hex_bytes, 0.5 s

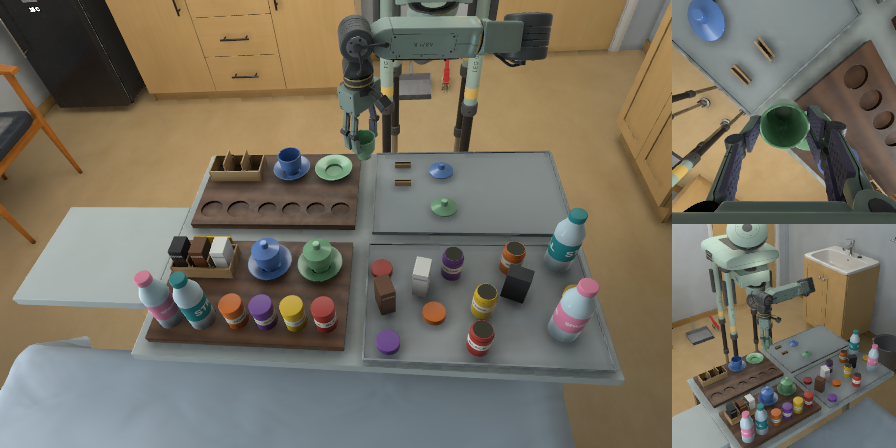R -3 676 850, 1 100 1, -74 1 -67, 57. Base. Camera 804, -8 76 65, 100 10 0

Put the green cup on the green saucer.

56CA658CE8008008008ED800800800
